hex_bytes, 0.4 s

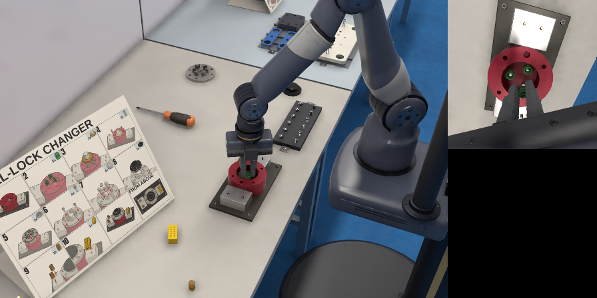R 65 999 1046, 1 100 1, 100 -1 10, 13. Base. Camera 1069, 0 66 75, 100 0 0

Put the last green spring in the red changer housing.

7FD80382D800800800E9C800800800
